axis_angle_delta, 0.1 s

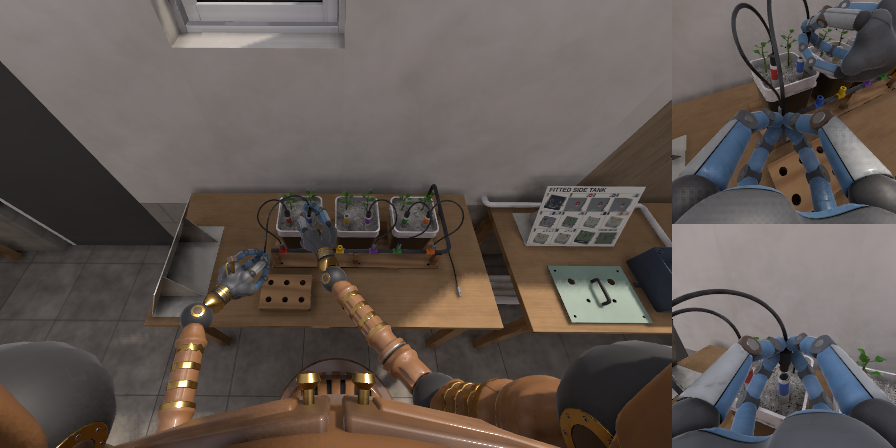R 697 101 293, 95 33 2, 25 -66 -71, 15, tips 0 -9 179, 14 4 179, 2 25 178, -20 -2 176. L 530 256 235, 82 -43 -38, -10 -75 65, 6, tips 0 11 177, 13 -2 178, 4 -15 175, -13 3 175. Base. Head 0 57. Camera 104 3 1116, 54 0 -84, 0 -100 0

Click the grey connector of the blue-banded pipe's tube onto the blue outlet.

right position: 0.8 0.3 -0.7; rotation: -0.11 0.13 -0.99 0.5; gripper: 0.0; thumb: 0.0 0.9 -0.5; index: -1.5 -0.4 -0.8; middle: -0.1 -1.2 -0.5; ring: 0.7 0.1 -0.3
left position: 0.0 0.1 0.2; rotation: -0.07 -0.87 0.49 0.6; gripper: 0.0; thumb: 0.0 -2.4 -1.8; index: -3.7 0.2 -2.9; middle: -0.3 3.1 -2.3; ring: 3.0 -0.4 -2.3
base: 0.0 0.0 0.0
